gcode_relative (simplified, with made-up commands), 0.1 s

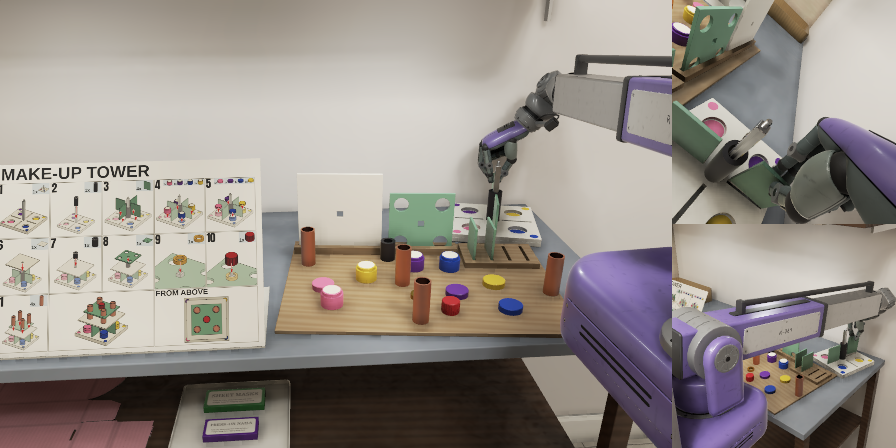R 843 -22 104, 3 -1 -100, 30 96 0, 0, tips 15 39 122, 24 55 121, 7 54 123, -8 28 65, -17 31 57. Base. Camera -376 524 538, 91 -13 -39, -14 -99 -1

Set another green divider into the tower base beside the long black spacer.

G91 G1 X-1.1 Y0.2 Z-1.1 A0.2 B0.0 C0.0 S0.0
